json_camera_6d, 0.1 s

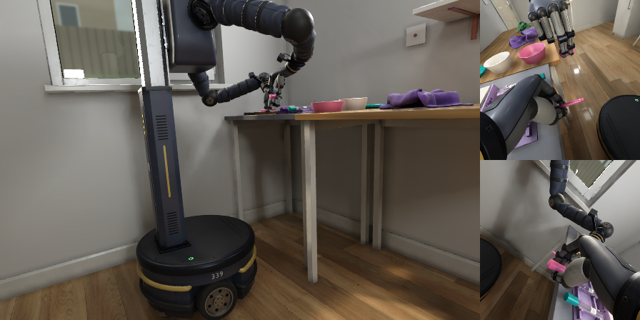R 154 -292 1248, -13 89 43, -58 -42 70, 15, tips 15 30 125, 24 59 126, 6 60 125, -10 43 56, -22 42 51. L 141 -248 1377, -21 97 -14, -60 -1 80, 0, tips 15 -38 124, 17 -53 125, 7 -44 69, -10 -40 61, -21 -40 55. Base. Camera 807, -6 -98 -17
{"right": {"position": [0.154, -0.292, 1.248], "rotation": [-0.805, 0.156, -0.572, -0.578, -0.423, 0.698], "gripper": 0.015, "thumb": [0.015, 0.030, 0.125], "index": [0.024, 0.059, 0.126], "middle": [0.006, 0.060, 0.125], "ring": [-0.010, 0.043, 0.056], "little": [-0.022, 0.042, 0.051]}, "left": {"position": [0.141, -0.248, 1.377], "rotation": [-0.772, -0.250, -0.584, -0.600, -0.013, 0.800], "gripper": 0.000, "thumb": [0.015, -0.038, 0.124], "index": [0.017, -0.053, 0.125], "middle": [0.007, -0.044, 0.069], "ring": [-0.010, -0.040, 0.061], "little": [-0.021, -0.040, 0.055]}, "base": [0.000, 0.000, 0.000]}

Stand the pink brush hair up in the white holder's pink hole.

{"right": {"position": [0.154, -0.292, 1.248], "rotation": [-0.805, 0.159, -0.572, -0.580, -0.415, 0.701], "gripper": 0.000, "thumb": [0.017, 0.043, 0.121], "index": [0.022, 0.050, 0.123], "middle": [0.005, 0.056, 0.124], "ring": [-0.011, 0.044, 0.055], "little": [-0.021, 0.041, 0.051]}, "left": {"position": [0.111, -0.244, 1.357], "rotation": [-0.773, -0.251, -0.582, -0.599, -0.012, 0.801], "gripper": 0.000, "thumb": [0.017, -0.048, 0.120], "index": [0.019, -0.042, 0.122], "middle": [0.007, -0.044, 0.066], "ring": [-0.010, -0.041, 0.058], "little": [-0.021, -0.040, 0.053]}, "base": [0.000, 0.000, 0.000]}
